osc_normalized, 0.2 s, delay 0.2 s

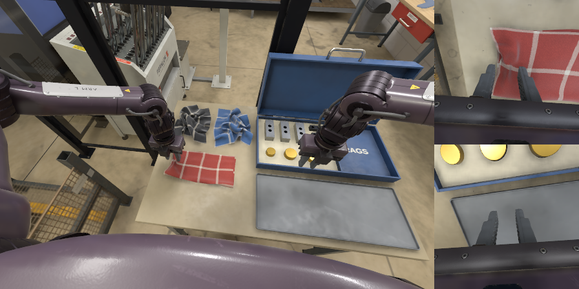R 435 -247 132, 0 0 -100, -6 -100 0, 26. L 458 222 39, 1 0 -100, -6 -100 0, 33. Base. Head 7 56. Camera 127 8 647, 56 7 -83, 12 -99 0

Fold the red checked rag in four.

[0.000, 0.000, 0.000, 0.000, 0.000, 0.000, 0.53, 0.001, 0.001, 0.004, 0.000, 0.000, 0.000, 0.34, 0.000, 0.000, 0.000, 0.000, 0.000]
